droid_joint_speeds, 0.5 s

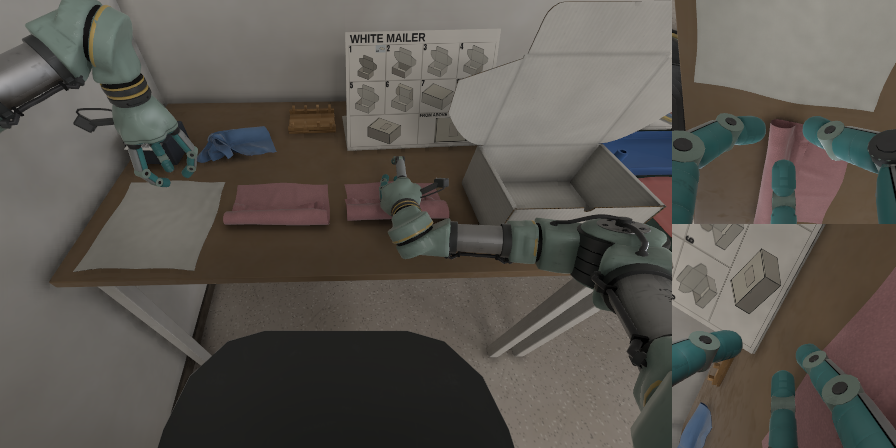R joints 65 33 -96 103 10 -85 -55, 661 -142 48, 97 0 -26, -26 0 -97, 34, tips 0 -40 144, 12 12 155, -15 8 155. L joints 93 47 -83 86 -132 124 35, 548 320 159, 0 0 -100, 76 65 0, 31, tips 0 24 146, 20 -12 147, -20 -12 147. Torso joints 307. Base. Head 0 50. Camera 103 1 537, 64 0 -77, 0 -100 0

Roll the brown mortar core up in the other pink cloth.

[0.04, -0.05, -0.01, -0.16, -0.02, 0.14, -0.03, 0.76, 0.000, 0.000, 0.000, 0.000, 0.000, 0.000, 0.000, 0.000, 0.000, 0.00, 0.00, 0.00, 0.00, 0.00, 0.00, 0.00, 0.78, 0.000, 0.000, 0.000, 0.000, 0.000, 0.000, 0.000, 0.000, 0.000, 0.000, 0.000, 0.000, 0.000, 0.00, 0.00]
